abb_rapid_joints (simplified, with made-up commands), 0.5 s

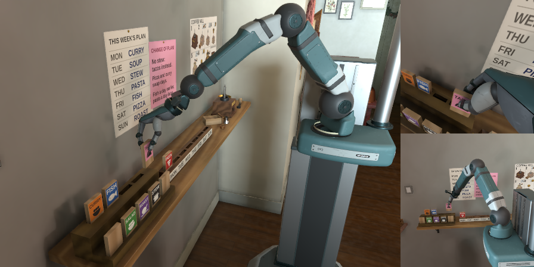R joints 59 31 98 6 40, 430 -547 190, 45 0 -89, 1 -100 0, 8, tips 15 36 124, 22 58 126, 5 59 126. Torso joints 669. Base. Camera 1191 -74 607, -86 -33 -39, -36 93 0
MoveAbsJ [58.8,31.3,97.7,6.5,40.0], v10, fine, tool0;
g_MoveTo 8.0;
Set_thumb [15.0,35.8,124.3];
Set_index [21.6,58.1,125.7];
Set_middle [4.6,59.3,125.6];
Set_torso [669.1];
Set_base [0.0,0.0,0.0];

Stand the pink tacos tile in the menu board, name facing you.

MoveAbsJ [59.0,30.9,98.2,6.5,39.9], v10, fine, tool0;
g_MoveTo 0.0;
Set_thumb [15.7,44.1,122.0];
Set_index [21.1,52.7,124.1];
Set_middle [4.7,56.7,124.5];
Set_base [-9.0,0.0,0.0];
